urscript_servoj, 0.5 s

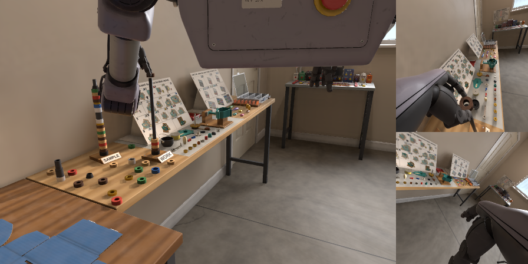R joints -39 132 134 18 -36 119, 465 -290 305, 0 0 -100, 100 0 0, 96, tips 15 -12 123, 26 105 124, 5 106 125, -16 106 122, -40 102 103. L joints 37 17 101 29 -99 27, 614 310 344, 3 -37 -93, -98 -18 4, 15, tips 15 -25 125, 22 -67 126, 5 -44 67, -12 -41 60, -27 -39 54. Torso joints 518. Base. Camera -470 116 445, 95 1 -30, 0 -100 -2
servoj([-0.6835, 2.3080, 2.3383, 0.3067, -0.6248, 2.0709]) # right
rq_move(0) # right
set_thumb([0.015, -0.012, 0.123]) # right
set_index([0.026, 0.105, 0.124]) # right
set_middle([0.005, 0.106, 0.125]) # right
set_ring([-0.016, 0.106, 0.122]) # right
set_little([-0.040, 0.102, 0.103]) # right
servoj([0.6519, 0.3040, 1.7713, 0.5007, -1.7198, 0.4757]) # left
rq_move(216) # left
set_thumb([0.015, -0.025, 0.125]) # left
set_index([0.022, -0.067, 0.126]) # left
set_middle([0.005, -0.044, 0.067]) # left
set_ring([-0.012, -0.041, 0.060]) # left
set_little([-0.027, -0.039, 0.054]) # left
set_torso([0.518])
set_base([0.000, 0.000, 0.0000])

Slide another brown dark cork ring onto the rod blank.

servoj([0.6413, 0.3083, 1.7708, 0.5042, -1.7081, 0.4741]) # left
rq_move(255) # left
set_thumb([0.015, -0.028, 0.124]) # left
set_index([0.022, -0.063, 0.125]) # left
set_middle([0.005, -0.044, 0.069]) # left
set_little([-0.027, -0.039, 0.055]) # left
set_base([0.000, 0.000, 0.0003])
